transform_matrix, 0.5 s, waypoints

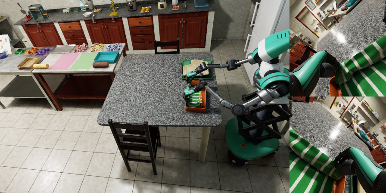R 671 -117 878, 12 0 -99, 99 3 12, 0, tips 18 50 120, 24 60 126, 4 52 123, -12 50 122, -27 53 109. L 675 108 878, 14 -1 -99, -99 4 -14, 0, tips 13 -63 114, 20 -47 122, 3 -54 124, -13 -51 122, -27 -53 109. Base. Camera 607 1392 2109, 26 -69 -68, -96 -23 -13
right matrix: -0.033 0.992 0.123 0.671 0.999 0.033 0.004 -0.117 0.000 0.124 -0.992 0.878; gripper: 0.000; thumb: 0.018 0.050 0.120; index: 0.024 0.060 0.126; middle: 0.004 0.052 0.123; ring: -0.012 0.050 0.122; little: -0.027 0.053 0.109
left matrix: -0.043 -0.990 0.136 0.675 -0.999 0.042 -0.011 0.108 0.005 -0.137 -0.991 0.878; gripper: 0.000; thumb: 0.013 -0.063 0.114; index: 0.020 -0.047 0.122; middle: 0.003 -0.054 0.124; ring: -0.013 -0.051 0.122; little: -0.027 -0.053 0.109
base: 0.000 0.000 0.000

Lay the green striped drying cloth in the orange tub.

right matrix: -0.035 0.985 0.168 0.619 0.999 0.034 0.011 -0.118 0.005 0.169 -0.986 0.862; thumb: 0.020 0.074 0.105; index: 0.019 0.035 0.115; middle: 0.005 0.046 0.120; ring: -0.013 0.050 0.122
left matrix: -0.042 -0.983 0.181 0.621 -0.999 0.042 -0.006 0.108 -0.002 -0.181 -0.983 0.864; thumb: 0.019 -0.072 0.108; index: 0.020 -0.036 0.116; middle: 0.005 -0.047 0.120
